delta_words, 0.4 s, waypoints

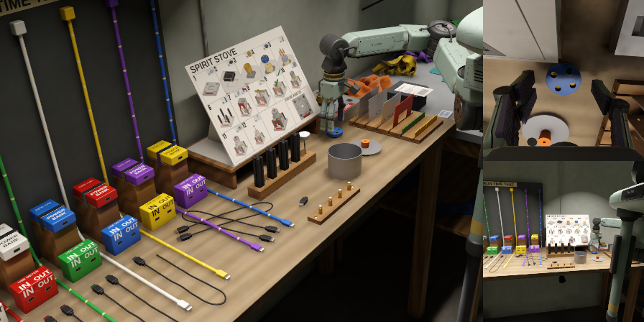R 236 794 1632, 0 100 0, 61 0 79, 76. Base. Camera 1703, -4 49 87, 100 8 0

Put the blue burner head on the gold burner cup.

R down 24 cw 1 close 30 B500500500
